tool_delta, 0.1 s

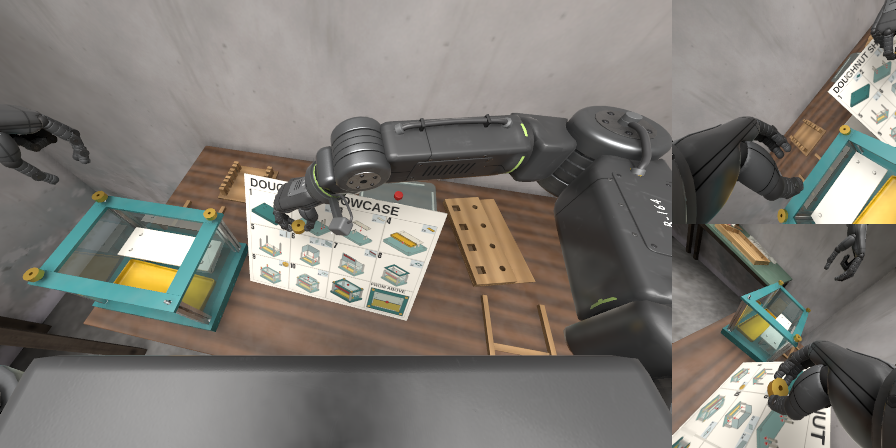R -68 394 239, 0 100 0, -98 0 20, 18, tips 13 24 104, 20 55 105, 6 55 105, -8 35 48, -18 34 44. L -407 275 270, 0 100 1, -42 0 -91, 34, tips 13 -16 105, 20 -62 105, 5 -63 105, -8 -34 56, -19 -34 49. Base. Head 0 58. Camera 662, 0 85 52, 100 0 0

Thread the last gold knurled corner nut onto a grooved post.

R501501505500500499485t503515496i498491497m500493497r500500500l500501499 L499501500t500500500i500501500m500500500r500500500l500500499 B500500500
